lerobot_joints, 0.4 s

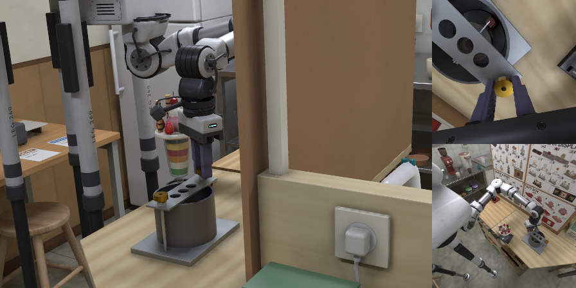R joints -4 105 93 108 76 83 -153, 548 -367 125, 0 0 -100, -78 63 0, 24. Torso joints 664. Base. Camera 1065 -1463 551, -39 87 -29, 92 39 -6
{"j1.pos": -4.2, "j2.pos": 104.9, "j3.pos": 93.0, "j4.pos": 107.5, "j5.pos": 76.3, "j6.pos": 82.9, "j7.pos": -153.1, "grip.pos": 22, "t1.pos": 664.3, "forward.pos": 0.0, "left.pos": 0.0, "turn_left.pos": 0.0}

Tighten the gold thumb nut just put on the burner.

{"j1.pos": -4.2, "j2.pos": 103.4, "j3.pos": 91.8, "j4.pos": 107.6, "j5.pos": 77.6, "j6.pos": 84.5, "j7.pos": -130.0, "grip.pos": 0, "t1.pos": 664.3, "forward.pos": -0.1, "left.pos": -0.1, "turn_left.pos": 0.0}
